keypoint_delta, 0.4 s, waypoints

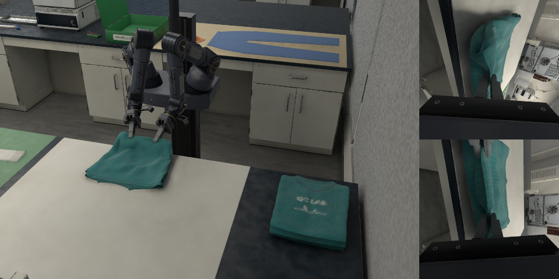R -369 1057 1712, -2 52 -86, -14 -85 -51, 7. L -245 1057 1678, -42 52 -75, -14 -85 -51, 5. Base. Camera 1128, 0 53 85, 100 0 0

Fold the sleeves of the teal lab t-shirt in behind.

R492463473501504502502512505 L493464473501511506500501502 B500500500
